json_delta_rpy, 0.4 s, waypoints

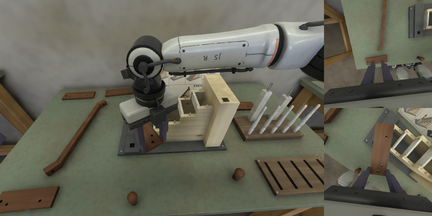R 408 -1 871, -1 0 -100, 47 -88 0, 58. L 389 380 953, 0 0 -100, 0 -100 0, 22. Base. Head -5 42. Camera 153 -7 1236, 74 -6 -67, -8 -100 0

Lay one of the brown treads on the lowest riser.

{"right": {"position": {"x": 64.2, "y": 33.1, "z": -46.8}, "rotation": {"roll": 0.2, "pitch": -0.3, "yaw": -24.7}, "grip": 0.37}, "left": {"position": {"x": 0.1, "y": 0.0, "z": -0.2}, "rotation": {"roll": -0.1, "pitch": 0.0, "yaw": 0.0}}}
